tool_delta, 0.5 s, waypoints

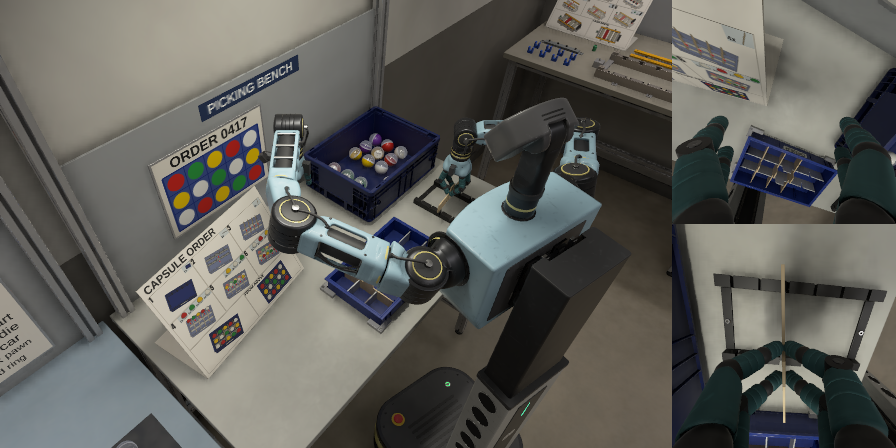R 377 1064 1178, 0 100 0, 81 0 -58, 0, tips 19 -7 130, 19 7 130, -19 6 130, -19 -7 130. L -114 910 983, 0 100 0, 29 0 96, 112, tips 18 66 131, 19 -66 131, -19 -66 131, -19 66 131. Base. Camera 1160, 0 72 69, 100 0 0

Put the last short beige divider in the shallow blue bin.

R385495476499500426500t500510495i500484491m500483491r500517492 L501500500500500500500t500500500i500500500m500500500r500500500 B500500500
